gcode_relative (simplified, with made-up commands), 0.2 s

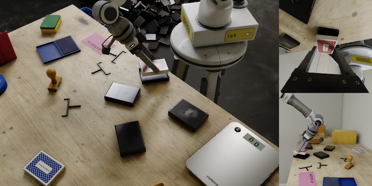R 293 -300 61, 6 56 -83, -100 -2 -9, 62. Camera 1030 -426 725, -67 7 -74, 14 99 -4

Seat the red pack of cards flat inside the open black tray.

G91 G1 X0.1 Y-0.1 Z-4.3 A0.0 B0.0 C0.0 S58.4
